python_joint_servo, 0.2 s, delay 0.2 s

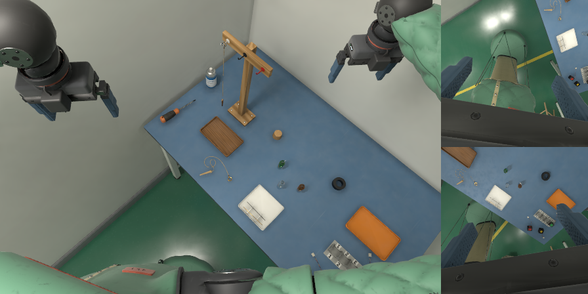R joints 5 107 10 112 112 -97 24, 564 -590 708, 0 0 -100, 0 -100 0, 110. L joints 142 35 -99 125 -43 85 -96, 444 21 814, 0 0 -100, 0 -100 0, 110. Torso joints 925. Camera 136 -217 1338, 38 -4 -92, -7 -100 1
right.servo_j([0.095, 1.876, 0.172, 1.958, 1.953, -1.692, 0.422])
right.gripper.move(0.110)
left.servo_j([2.481, 0.607, -1.725, 2.177, -0.749, 1.488, -1.667])
left.gripper.move(0.110)
torso.move(0.925)

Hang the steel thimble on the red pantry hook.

right.servo_j([0.095, 1.877, 0.172, 1.956, 1.954, -1.692, 0.421])
left.servo_j([2.478, 0.608, -1.722, 2.176, -0.751, 1.491, -1.666])
torso.move(0.884)
